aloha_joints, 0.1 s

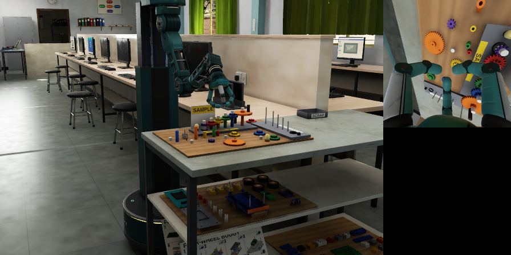R joints -11 18 111 -23 -75 -147, 580 51 918, 34 4 -94, -87 40 -30, 23, tips 0 -20 136, 17 10 136, -17 10 136. Torso joints 654. Base. Camera 2047 -802 1241, -88 42 -24, 43 90 0
[-0.190, 0.322, 1.932, -0.399, -1.310, -2.572, 0.16, 0.000, -0.020, 0.136, 0.017, 0.010, 0.136, -0.017, 0.010, 0.136, 0.654, 0.000, 0.000, 0.000]

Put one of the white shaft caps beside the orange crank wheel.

[-0.257, 0.220, 2.127, -0.511, -1.468, -2.456, 0.16, 0.000, -0.020, 0.137, 0.018, 0.010, 0.136, -0.017, 0.010, 0.136, 0.654, 0.000, 0.000, 0.001]
